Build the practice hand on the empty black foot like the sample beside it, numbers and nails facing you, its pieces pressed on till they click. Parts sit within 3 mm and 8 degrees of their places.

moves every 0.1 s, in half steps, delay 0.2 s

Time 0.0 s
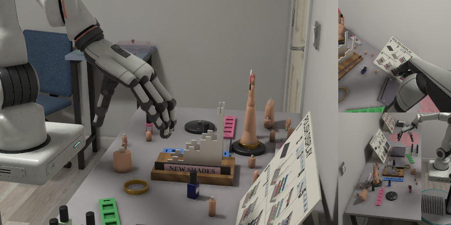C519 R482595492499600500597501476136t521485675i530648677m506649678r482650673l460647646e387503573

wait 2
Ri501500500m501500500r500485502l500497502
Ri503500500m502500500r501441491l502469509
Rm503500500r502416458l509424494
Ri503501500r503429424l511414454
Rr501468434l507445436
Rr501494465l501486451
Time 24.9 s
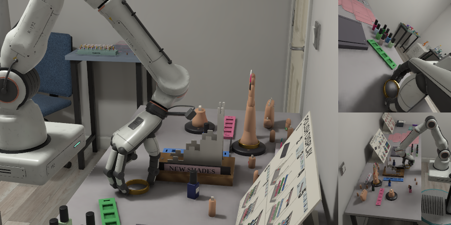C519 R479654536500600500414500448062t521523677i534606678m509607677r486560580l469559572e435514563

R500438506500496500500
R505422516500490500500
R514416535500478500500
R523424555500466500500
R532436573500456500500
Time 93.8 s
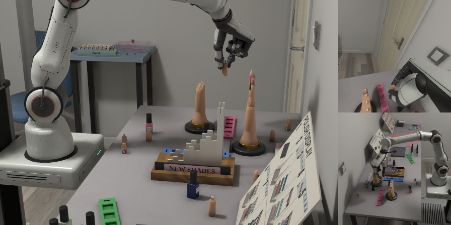C519 R546598649483597516568500573004t522548676i522584678m509564589r485561579l469559572e435532602

R445506515502438504500
R447508515500442504500
R458508510500454504500
R468508508500466504500
R482506503500480504500
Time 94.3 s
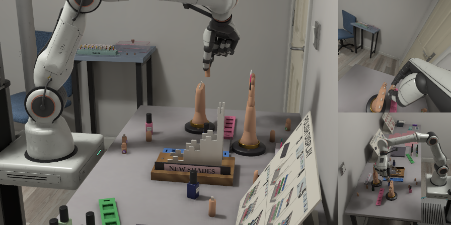C519 R533600652477597506525500597004t522548676i522584678m509564589r485561579l469559572e442535604

R492504500
R496502498
hold
R498500498500500502500
hold
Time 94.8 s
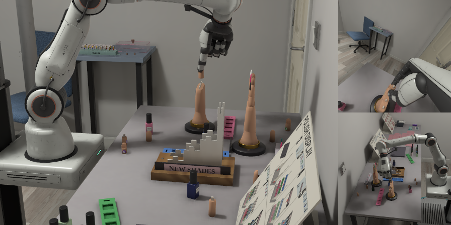C519 R530601652475597503513500599004t522548676i522584678m509564589r485561579l469559572e444536605

hold
hold
R496510496504500502500
R496522494508500504500t500508498i502490497
R498524494
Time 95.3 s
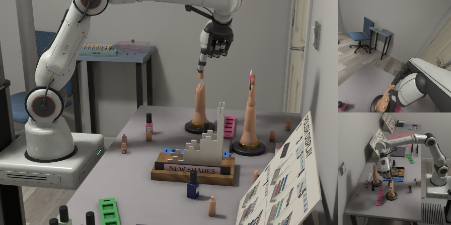C519 R530602653474597503513500599004t522548676i522584678m509564589r485561579l469559572e445536605

R500516498
R498512500
R496512498
R496506498
R498500498
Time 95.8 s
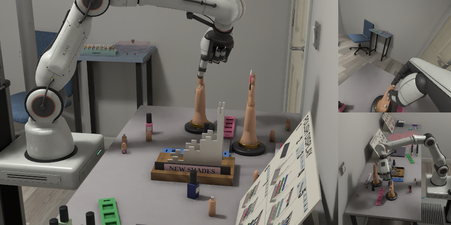C519 R530608652472596506513497599005t522548676i523583678m509564589r485561579l469559572e446536604

hold
hold
Rt500505499i500495499
Rt499500500i500499500
Rt500499500i500501500
